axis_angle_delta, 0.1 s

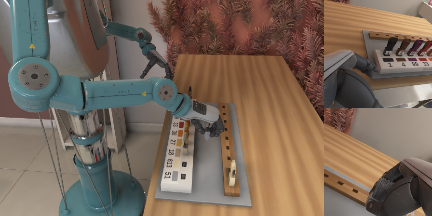R 456 -342 125, 16 29 -94, 97 -22 10, 9, tips 15 36 124, 21 59 125, 4 60 124. L 316 66 98, -27 -75 -60, -95 13 27, 96, tips 15 12 123, 21 -106 124, 4 -106 125. Base. Camera 309 -988 620, 2 85 -53, 100 -5 -3

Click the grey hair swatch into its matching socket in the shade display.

right position: -1.9 -5.0 -0.1; rotation: 0.47 0.86 -0.20 0.2; gripper: 0.0; thumb: 0.2 2.1 -0.9; index: -0.1 -1.3 -0.6; middle: 0.0 -0.6 -0.2
left position: 0.0 0.0 0.0
base: 0.0 0.0 0.0
